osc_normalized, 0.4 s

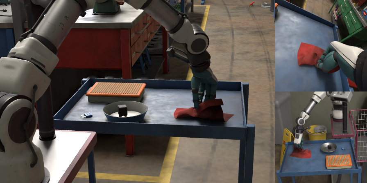R 654 463 52, -11 -21 -97, 43 87 -23, 0, tips 16 35 123, 18 50 125, 3 45 125, -13 47 122. Camera 727 -925 576, -18 93 -32, 98 18 -3

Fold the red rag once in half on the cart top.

[0.002, -0.015, -0.001, 0.022, -0.015, -0.034, 1.00, 0.000, 0.000, 0.000, 0.000, 0.000, 0.000, 0.000, 0.000, 0.000, 0.000, 0.000, 0.000]
